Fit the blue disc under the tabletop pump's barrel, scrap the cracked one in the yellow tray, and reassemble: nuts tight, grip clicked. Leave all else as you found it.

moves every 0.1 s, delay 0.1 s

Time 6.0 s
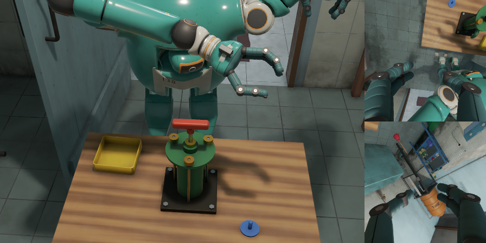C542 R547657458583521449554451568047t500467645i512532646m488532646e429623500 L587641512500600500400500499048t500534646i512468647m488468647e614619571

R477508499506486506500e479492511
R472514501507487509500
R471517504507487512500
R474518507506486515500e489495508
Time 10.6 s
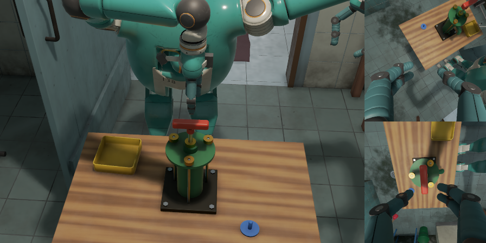C542 R503674462500600500508500600047t500467645i512532646m488532646e438625498 L601653491469593479423488562048t500534646i512468647m488468647e632645560

L481516468491526496500e498510467
L475516471494527495500e495507467
L471518475497527494500e491502465
L469518479499526492500e488498465
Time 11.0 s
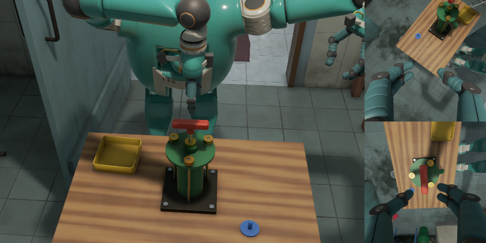C542 R503674462500600500508500600047t500467645i512532646m488532646e438624498 L593661476464591481457502590048t500534646i512468647m488468647e631649546

L470516483499525491500e486495467
L470513486500524491500e484491470
L472510488500523490500e482487473
L474507490499522489500e481485476
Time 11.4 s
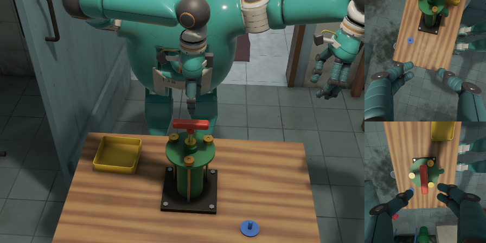C542 R503674462500600500508500600047t500467645i512532646m488532646e438624498 L580668468470595493494506600048t500534646i512468647m488468647e625647532

L478505493499520489500e482486480
L481503494500517490500e483486484
L484501495500515490500e483485487
L487501496499513491500e485486490
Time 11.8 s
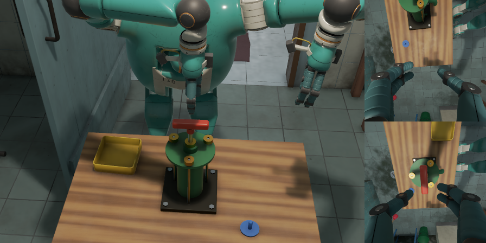C542 R503674462500600500508500600047t500467645i512532646m488532646e438624498 L571670465485599499525505597048t500534646i512468647m488468647e617641523

L490500497499511492500e488488493
L493499498500509494500e489488495
L495499499500507495500
L497499499500504497500
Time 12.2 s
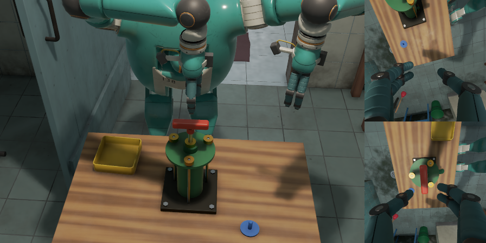C542 R503674462500600500508500600047t500467645i512532646m488532646e438624498 L566670463497600500542501591048t500534646i512468647m488468647e611635519

L498499500500502498500
hold
L500500500
hold
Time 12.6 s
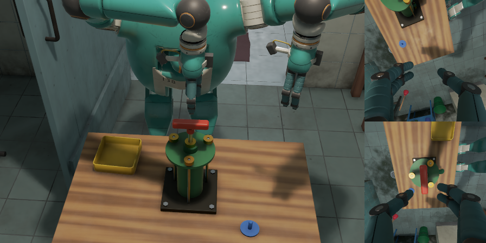C542 R503674462500600500508500600047t500467645i512532646m488532646e438624498 L566670463500600500545500589048t500534646i512468647m488468647e610634518

hold
R498512498t500505500i500495500m500495500
R496525496
R496532496501500501500t500505500
R498531497t500504499i500497500m500497500
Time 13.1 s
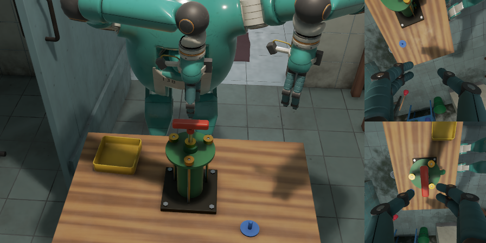C542 R502679461500600500508500600041t500471645i512529646m488529646e437626496 L566670463500600500545500589048t500534646i512468647m488468647e610634518

R499527499t500514496i500490498m500490498
R499521500t500504499i500497499m500497499
R499512500t500497502i500501501m500501501
R500504500t500493502
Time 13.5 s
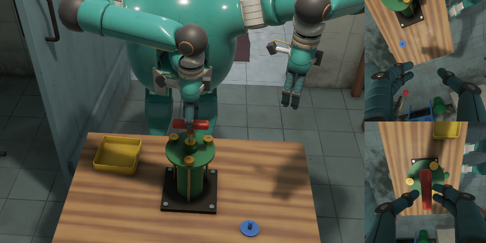C542 R502690461499600501508499600024t500480643i512522645m488522645e436631494 L566670463500600500545500589048t500534646i512468647m488468647e610634518

hold
Ri500501500m500501500
Rt500504500i500495500m500495500
Rt500509500i500492500m500492500
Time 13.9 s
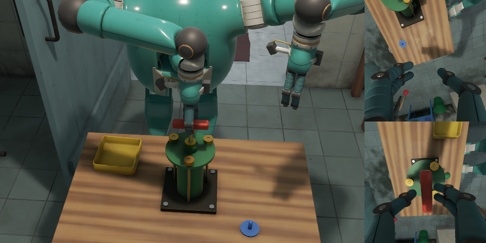C542 R502692461499600500508500600034t500474645i512525647m488525647e435631494 L566670463500600500545500589048t500534646i512468647m488468647e610634518

Rt500511497i500491498m500491498
Rt500502500i500497500m500497500
Rt500503501i500500499m500500499
Rt500513495i500488496m500488496
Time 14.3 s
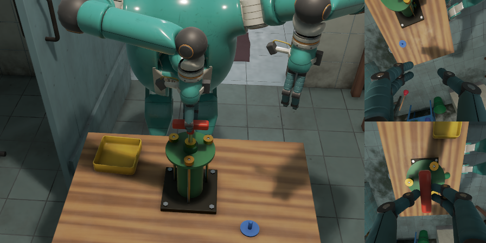C542 R502692461499600501508499600021t500481645i512519647m488519647e435631494 L566670463500600500545500589048t500534646i512468647m488468647e610634518

Rt500529484i500475489m500475489
Rt500538474i500466483m500466483
Rt500536475
Rt500537475i500467483m500467483
Rt500536475
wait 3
R500491500
